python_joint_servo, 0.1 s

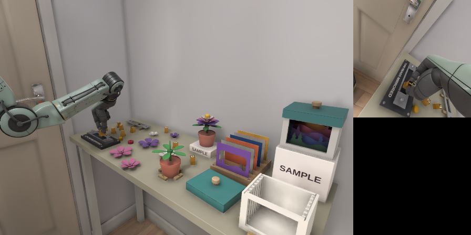R joints 31 15 96 39 -109 -80, 527 -129 71, 0 0 -100, 45 89 0, 4, tips 19 39 148, 21 71 150, 8 54 76, -13 52 68. Torso joints 681. Base. Camera -236 -774 419, 90 32 -30, 33 -94 -1
arm.servo_j([0.545, 0.268, 1.670, 0.688, -1.901, -1.401])
arm.gripper.move(0.004)
arm.move_thumb(0.019, 0.039, 0.148)
arm.move_index(0.021, 0.071, 0.150)
arm.move_middle(0.008, 0.054, 0.076)
arm.move_ring(-0.013, 0.052, 0.068)
torso.move(0.681)
base.move(0.000, 0.000, 0.000)

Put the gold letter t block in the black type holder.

arm.servo_j([0.543, 0.273, 1.652, 0.681, -1.892, -1.402])
arm.gripper.move(0.000)
arm.move_thumb(0.021, 0.053, 0.144)
arm.move_index(0.023, 0.057, 0.145)
arm.move_middle(0.008, 0.053, 0.077)
arm.move_ring(-0.013, 0.051, 0.068)
